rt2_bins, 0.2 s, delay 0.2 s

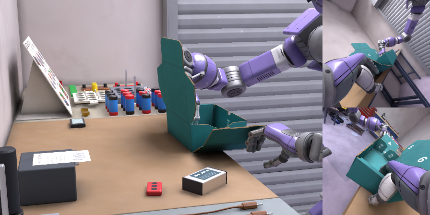R 541 -112 836, 10 3 -99, -3 100 3, 55, tips 15 12 124, 21 81 125, 4 82 125, -12 82 122. L 454 230 843, 28 -64 -72, -28 66 -70, 32, tips 15 -23 125, 21 -70 125, 4 -70 126, -12 -71 121. Base. Camera 945 1240 1197, -22 -95 -21, -97 23 -1

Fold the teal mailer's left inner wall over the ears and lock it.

0 128 128 128 128 128 128 102 128 128 128 128 128 128 128 128 128 128 128 128 140 116 147 130 128 120 169 128 128 128 128 128 128 128 128 128 128 128 128 128 128 128
